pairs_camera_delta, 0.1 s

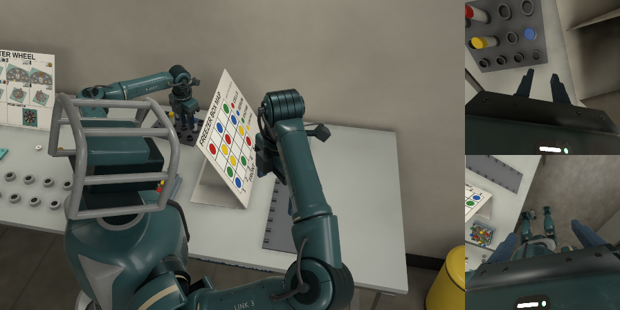R 92 71 917, 2 73 68, 47 59 -66, 110. L -166 -114 1630, 6 72 70, 72 45 -53, 35. Base. Camera 1122, -2 -73 -68

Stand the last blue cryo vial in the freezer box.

R: position x=+0 y=+0 z=+0 rotation rx=+0.0 ry=+0.0 rz=+0.0 | L: position x=+10 y=-29 z=+37 rotation rx=-1.0 ry=-3.4 rz=-0.7
